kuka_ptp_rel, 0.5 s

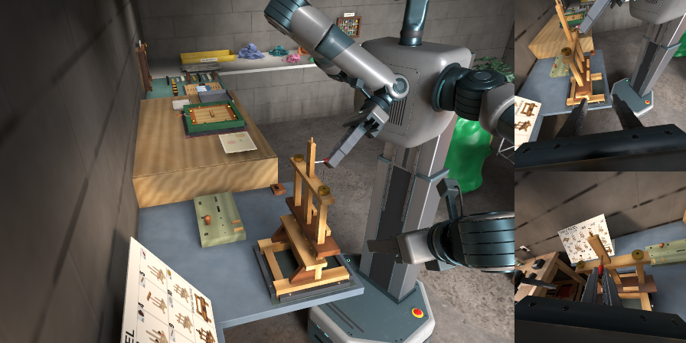R joints 121 -12 -105 132 -116 98 0, 471 107 339, 83 3 -56, -31 -81 -50, 10. L joints 72 65 -68 89 -49 92 -84, 532 335 267, -27 -70 -66, -94 35 0, 60. Torso joints 790. Base. Camera 1054 623 759, -49 -71 -50, -81 58 -3

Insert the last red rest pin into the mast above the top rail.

R: PTP_REL {A1 -0.17, A2 1.50, A3 -0.90, A4 -0.32, A5 -1.19, A6 -1.02, A7 -1.43}
R: GRIP(0.2)
